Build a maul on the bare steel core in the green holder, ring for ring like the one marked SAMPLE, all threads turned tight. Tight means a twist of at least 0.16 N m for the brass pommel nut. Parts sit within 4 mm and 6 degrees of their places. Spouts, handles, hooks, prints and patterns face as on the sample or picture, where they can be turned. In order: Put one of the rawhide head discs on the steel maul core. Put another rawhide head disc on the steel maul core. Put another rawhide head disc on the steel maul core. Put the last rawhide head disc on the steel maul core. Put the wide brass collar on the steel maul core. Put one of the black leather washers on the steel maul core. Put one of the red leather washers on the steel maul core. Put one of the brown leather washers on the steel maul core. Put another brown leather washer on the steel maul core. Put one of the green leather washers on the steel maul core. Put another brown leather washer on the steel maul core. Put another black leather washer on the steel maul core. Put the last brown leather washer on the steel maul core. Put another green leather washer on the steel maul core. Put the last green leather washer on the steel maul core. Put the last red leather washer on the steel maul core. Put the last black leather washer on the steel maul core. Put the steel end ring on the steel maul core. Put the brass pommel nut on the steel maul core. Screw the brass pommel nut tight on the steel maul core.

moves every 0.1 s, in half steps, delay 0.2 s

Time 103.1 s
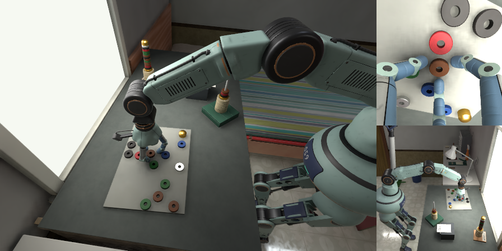C547 R472638343500600500524499597041t500472646i524514646m475514646e551539341

Rt500505500i496498500m504498500
Rt500505500i496498500m504498500
Rt500505500i496497500m504498500
Rt500501500i500499500m501500500
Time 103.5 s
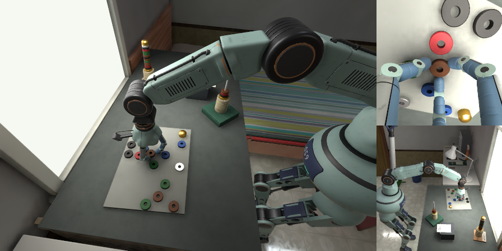C547 R472638343500600500523500597030t500478647i520512646m479512646e551539341

Rt500505498i494496497m506496497
Rt500510495i488492493m513493493
Rt500513493i483490491m516491491
Rt500512494i484491492m515492492
Rm515492493
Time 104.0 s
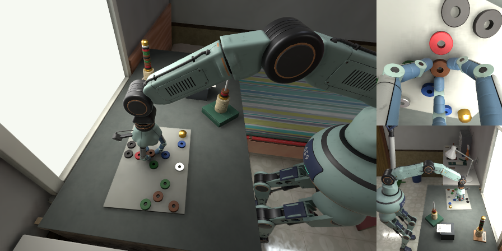C547 R472638343500600500523500597026t500480646i518511646m481511646e551538341

hold
hold
R502480502
R506458505
R519436516500496500500
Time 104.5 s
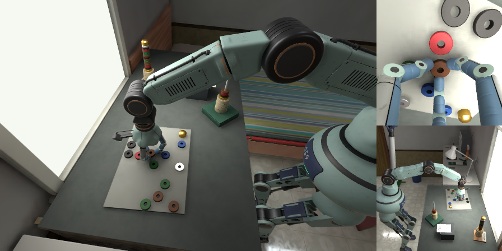C547 R472638343500600500523500597025t500481646i518511646m482510645e551539341

R535424529500492500500
R549418538500492500500
R558422543500492498500
R563424551500490498500
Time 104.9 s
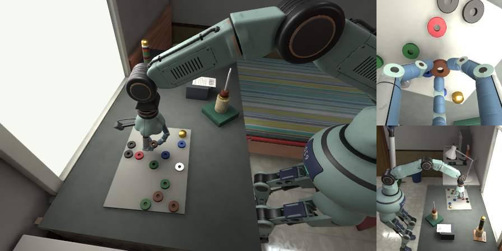C547 R476626347500600501521500598025t500481646i518511646m482510645e555526343

R565430553500490498500
R567434552500490498500
R569436554500490500500
R569438556502490500500
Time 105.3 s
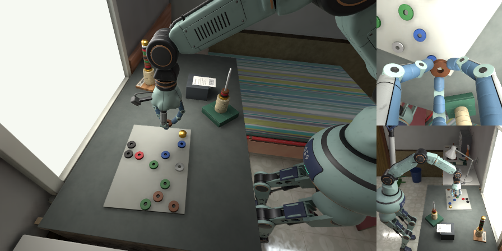C547 R489609358500600500514500599025t500481646i518511646m482510645e566507348

R571440556502490498500
R571444556500490498500
R573446558500490498500
R575448560500490498500t500511495i484490491m515493493
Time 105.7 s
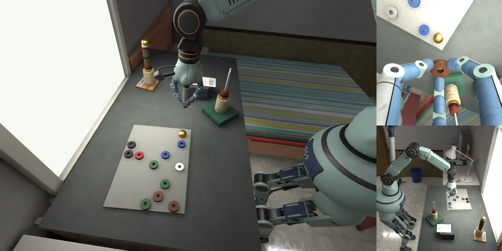C547 R505595370499600501506499600025t500481646i518511646m482510645e580492352

R576450562500490498500
R578456562500490498500
R578462562502492498500
R578468562502492498500
